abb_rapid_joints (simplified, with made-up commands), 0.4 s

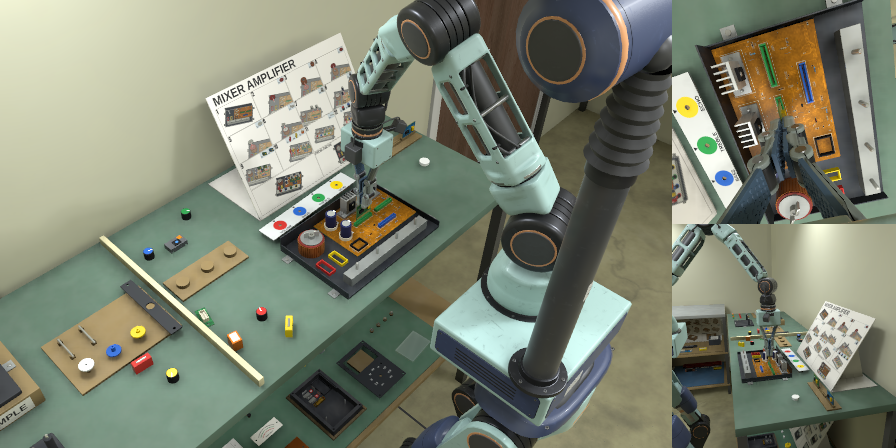R joints -16 32 -30 115 25 39 60, 464 -67 930, 0 -1 -100, -100 0 0, 0. Torso joints 398. Base. Camera -274 790 1904, 51 -53 -68, -72 -70 1
MoveAbsJ [-16.5,32.5,-30.5,114.7,24.8,39.3,60.3], v10, fine, tool0;
g_MoveTo 0.4;
Set_torso [398.0];
Set_base [0.0,0.0,0.0];

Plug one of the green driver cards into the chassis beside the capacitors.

MoveAbsJ [-14.7,34.2,-28.7,114.8,26.6,37.2,58.2], v40, fine, tool0;
g_MoveTo 0.0;
Set_base [-0.2,-0.1,0.0];
